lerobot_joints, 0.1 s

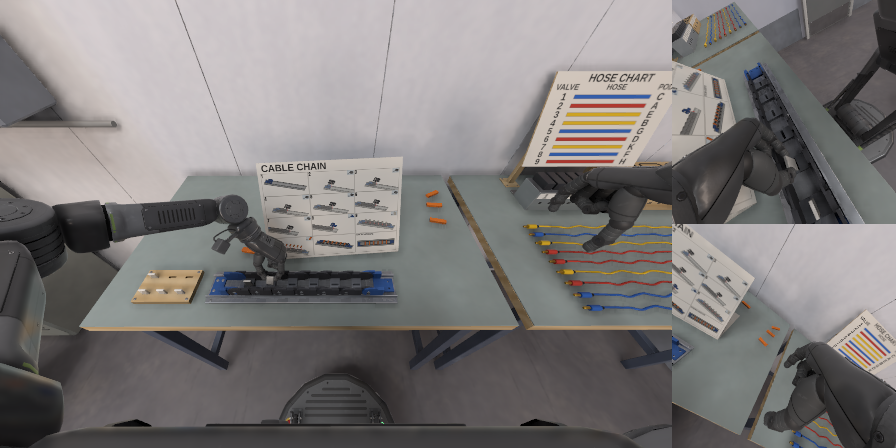R joints 145 99 -113 128 -96 88 -150, 328 -404 336, 0 0 -100, 100 0 0, 50, tips 15 3 124, 15 91 125, 7 44 74, -10 40 66, -22 39 59. L joints 85 45 -112 90 119 -56 -55, 388 184 47, -24 18 -95, 2 98 18, 7, tips 15 -31 124, 15 -61 125, 7 -45 63, -10 -42 56, -22 -42 51. Torso joints 392. Base. Head 0 48. Camera 70 -1 623, 67 0 -74, 0 -100 0
{"right_j1.pos": 144.7, "right_j2.pos": 99.3, "right_j3.pos": -112.9, "right_j4.pos": 128.3, "right_j5.pos": -95.6, "right_j6.pos": 87.6, "right_j7.pos": -150.4, "right_grip.pos": 52, "right_thumb_x.pos": 14.9, "right_thumb_y.pos": 2.8, "right_thumb_z.pos": 124.4, "right_index_x.pos": 15.3, "right_index_y.pos": 90.8, "right_index_z.pos": 125.5, "right_middle_x.pos": 6.6, "right_middle_y.pos": 44.0, "right_middle_z.pos": 74.1, "right_ring_x.pos": -9.7, "right_ring_y.pos": 40.2, "right_ring_z.pos": 65.7, "right_little_x.pos": -21.5, "right_little_y.pos": 39.3, "right_little_z.pos": 59.5, "left_j1.pos": 84.5, "left_j2.pos": 44.6, "left_j3.pos": -112.3, "left_j4.pos": 90.3, "left_j5.pos": 118.9, "left_j6.pos": -56.4, "left_j7.pos": -55.0, "left_grip.pos": 7, "left_thumb_x.pos": 14.9, "left_thumb_y.pos": -31.2, "left_thumb_z.pos": 123.9, "left_index_x.pos": 15.5, "left_index_y.pos": -61.0, "left_index_z.pos": 125.1, "left_middle_x.pos": 6.6, "left_middle_y.pos": -45.1, "left_middle_z.pos": 62.6, "left_ring_x.pos": -10.1, "left_ring_y.pos": -42.0, "left_ring_z.pos": 56.4, "left_little_x.pos": -21.7, "left_little_y.pos": -41.6, "left_little_z.pos": 51.2, "t1.pos": 392.1, "forward.pos": 0.0, "left.pos": 0.0, "turn_left.pos": 0.0, "pan.pos": 0.0, "tilt.pos": 48.0}

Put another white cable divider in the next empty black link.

{"right_j1.pos": 144.3, "right_j2.pos": 99.9, "right_j3.pos": -113.4, "right_j4.pos": 128.7, "right_j5.pos": -96.3, "right_j6.pos": 87.0, "right_j7.pos": -150.5, "right_grip.pos": 52, "right_thumb_x.pos": 15.0, "right_thumb_y.pos": 2.9, "right_thumb_z.pos": 124.4, "right_index_x.pos": 15.3, "right_index_y.pos": 91.3, "right_index_z.pos": 125.4, "right_middle_x.pos": 6.6, "right_middle_y.pos": 44.0, "right_middle_z.pos": 74.2, "right_ring_x.pos": -9.8, "right_ring_y.pos": 39.5, "right_ring_z.pos": 65.1, "right_little_x.pos": -21.4, "right_little_y.pos": 38.9, "right_little_z.pos": 59.8, "left_j1.pos": 85.0, "left_j2.pos": 48.1, "left_j3.pos": -114.1, "left_j4.pos": 97.0, "left_j5.pos": 112.5, "left_j6.pos": -48.2, "left_j7.pos": -52.8, "left_grip.pos": 0, "left_thumb_x.pos": 16.0, "left_thumb_y.pos": -45.0, "left_thumb_z.pos": 119.6, "left_index_x.pos": 17.3, "left_index_y.pos": -48.3, "left_index_z.pos": 120.9, "left_middle_x.pos": 6.6, "left_middle_y.pos": -45.2, "left_middle_z.pos": 62.6, "left_ring_x.pos": -10.5, "left_ring_y.pos": -41.5, "left_ring_z.pos": 56.9, "left_little_x.pos": -21.0, "left_little_y.pos": -40.8, "left_little_z.pos": 51.8, "t1.pos": 397.8, "forward.pos": 0.0, "left.pos": 0.0, "turn_left.pos": 0.0, "pan.pos": 0.0, "tilt.pos": 47.9}
